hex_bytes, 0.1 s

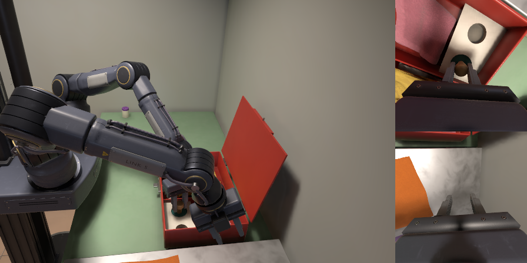R 117 551 457, 41 91 7, 89 -42 15, 44. L -9 750 735, 4 100 -8, -87 0 -50, 29. Base. Camera 815, 4 51 86, 100 -7 0

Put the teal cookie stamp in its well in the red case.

8008008008008008009957FE8067F4800800800939800800800
